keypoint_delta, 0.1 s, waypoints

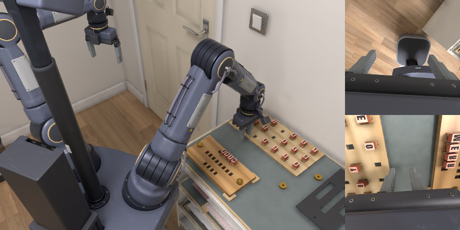R 237 910 843, 0 100 0, -81 0 -59, 29. L -293 652 1040, 0 100 0, 91 0 -41, 110. Base. Camera 984, -4 68 73, 100 5 0

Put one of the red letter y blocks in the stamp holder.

R561508542499500500499500500 L500500500 B500500500
